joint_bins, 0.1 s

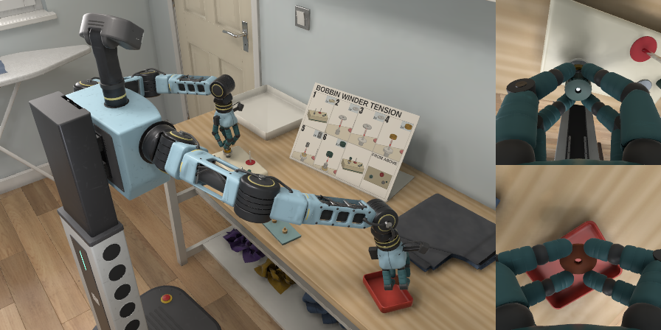R joints 59 89 -80 59 89 -55 123, 372 -753 61, 17 -29 -94, -87 -50 0, 9, tips 19 -13 108, 19 13 108, -19 12 108, -19 -12 108. L joints 75 22 -78 95 77 -97 165, 455 36 118, -1 0 -100, 7 -100 0, 5, tips 18 11 131, 19 -11 132, -19 -10 131, -19 11 131. Torso joints 662. Base. Camera -474 -1162 1032, 54 63 -56, 74 -67 -5

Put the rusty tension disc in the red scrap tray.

125 127 126 130 128 132 131 0 128 128 128 128 128 128 128 128 128 128 129 128 131 128 124 127 131 131 92 1 128 128 128 128 127 129 128 128 128 128 128 128 128 128 128 128
